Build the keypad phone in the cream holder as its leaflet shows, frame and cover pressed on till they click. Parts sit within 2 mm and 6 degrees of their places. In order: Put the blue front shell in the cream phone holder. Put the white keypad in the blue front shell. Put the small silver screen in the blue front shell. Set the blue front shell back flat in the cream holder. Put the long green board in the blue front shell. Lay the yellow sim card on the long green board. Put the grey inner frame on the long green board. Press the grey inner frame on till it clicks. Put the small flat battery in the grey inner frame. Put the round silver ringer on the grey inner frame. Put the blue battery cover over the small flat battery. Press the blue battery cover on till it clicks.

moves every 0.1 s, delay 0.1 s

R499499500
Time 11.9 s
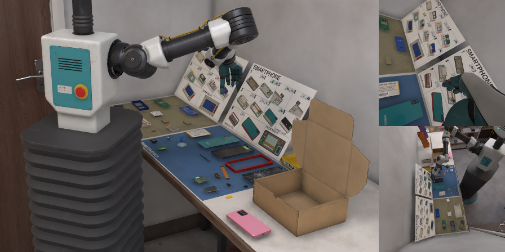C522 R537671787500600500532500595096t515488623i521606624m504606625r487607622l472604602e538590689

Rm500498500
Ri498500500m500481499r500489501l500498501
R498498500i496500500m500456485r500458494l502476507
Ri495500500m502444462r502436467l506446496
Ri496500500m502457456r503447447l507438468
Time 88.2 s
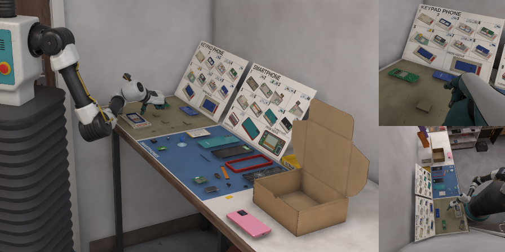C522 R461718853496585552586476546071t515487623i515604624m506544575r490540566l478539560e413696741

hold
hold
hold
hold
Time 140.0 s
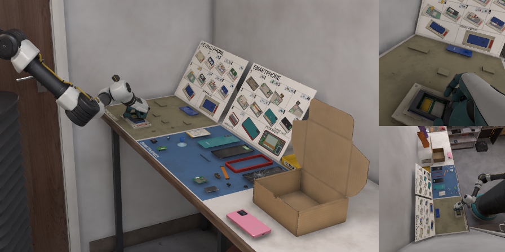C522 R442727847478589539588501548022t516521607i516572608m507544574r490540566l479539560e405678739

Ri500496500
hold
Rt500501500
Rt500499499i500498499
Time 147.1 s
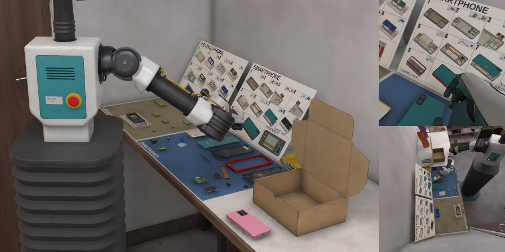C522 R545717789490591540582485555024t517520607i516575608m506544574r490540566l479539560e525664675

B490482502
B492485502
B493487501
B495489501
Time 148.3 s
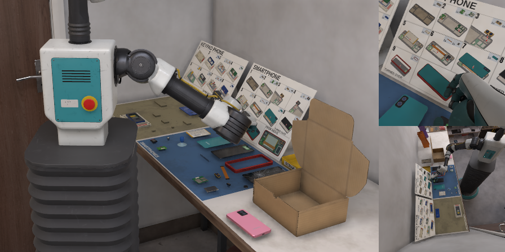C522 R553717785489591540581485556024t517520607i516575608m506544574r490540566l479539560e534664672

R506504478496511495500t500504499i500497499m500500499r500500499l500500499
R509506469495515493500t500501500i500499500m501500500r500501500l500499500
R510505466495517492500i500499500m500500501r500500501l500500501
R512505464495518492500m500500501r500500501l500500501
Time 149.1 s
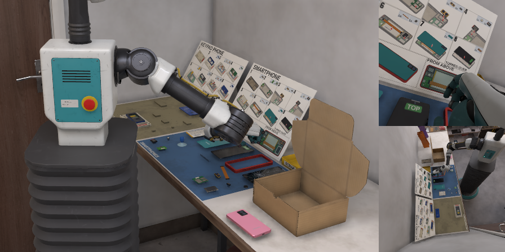C522 R563721760520594529594474520022t517521607i517573607m506544575r490540566l478539560e535661664

R512500462498520494500
R512499462498520494500
R512499461499520494500
R511499459499519494500
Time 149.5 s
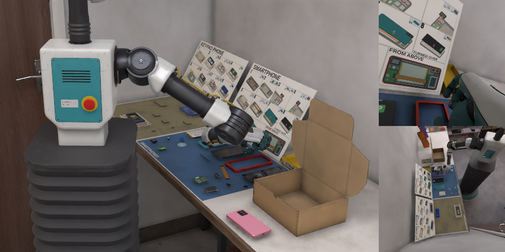C522 R569721745534592520594466495022t517521607i517573607m506544575r490540566l478539560e535659660

R511499459499519493500
R510499457499519493500
R508500456500519493500
R507499454500519492500
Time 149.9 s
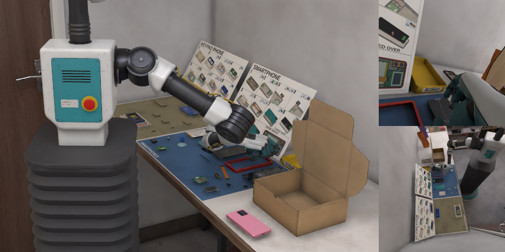C522 R573722728546588510586458472022t517521607i517573607m506544575r490540566l478539560e536656657

R506499454500518492500
R504499461500515493500
R502499470500511494500
R500499484
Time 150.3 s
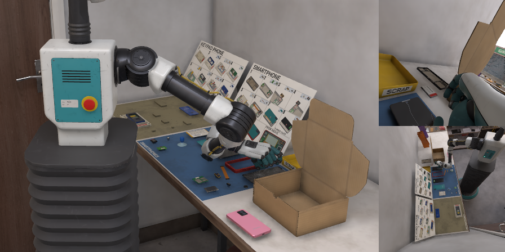C522 R576722712555583500575451455022t517521607i517573607m506544575r490540566l478539560e535655654

hold
hold
R499498501
hold
R499498501
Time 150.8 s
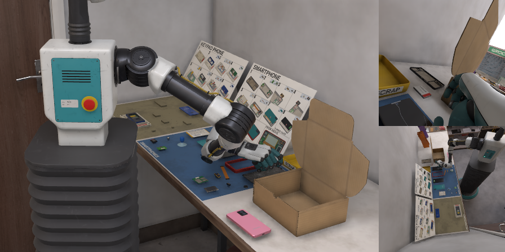C522 R576722710556583499573450454022t517521607i517573607m506544575r490540566l478539560e535654653

R503500504499502502500
R511502510497505507500
R518504514495508511500
R522504516495509513500
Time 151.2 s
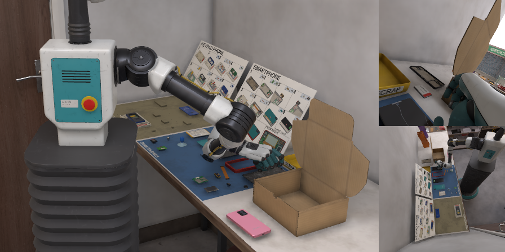C522 R579723712551586495574453452022t517521607i517573607m506544575r490540566l478539560e537654658

R522505515495508514500
R522503514496507515500
R521503512497507515500
R521502511497506515500
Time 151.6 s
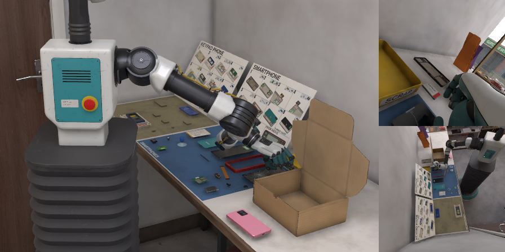C522 R588726718530594484577466446022t517521607i517573607m506544575r490540566l478539560e539654667

R521502508498506515500
R521502505500506516500
R519502500502506515500
R518501496504506514500
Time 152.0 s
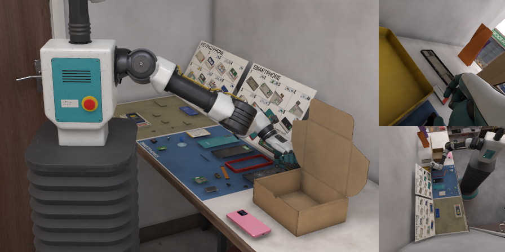C522 R596728720508598481578482440022t517521607i517573607m506544575r490540566l478539560e539656674

R515500491504507512500
R512500488504508510500
R509500486503509507500
R507501485502509506500
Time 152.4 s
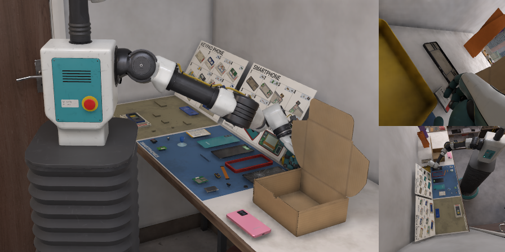C522 R600729717493599486574495433022t517521607i517573607m506544575r490540566l478539560e541653677

R506501486501510505500
R504502487500511504500
R503502487498511503500
R502502488498510502500
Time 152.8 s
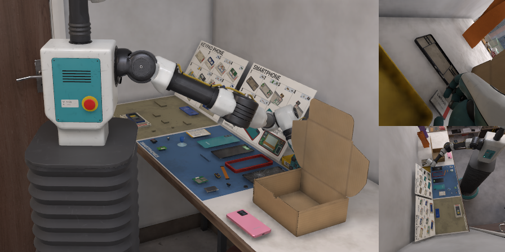C522 R603730711484598488562500422022t517521607i517573607m506544575r490540566l478539560e539657681

R500501491498508502500
R498499495
hold
hold
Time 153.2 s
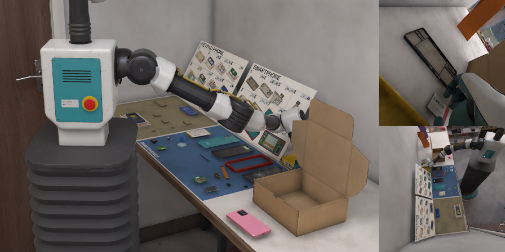C522 R604731709481597488556500417022t517521607i517573607m506544575r490540566l478539560e537660684

hold
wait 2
R497496499
hold
hold
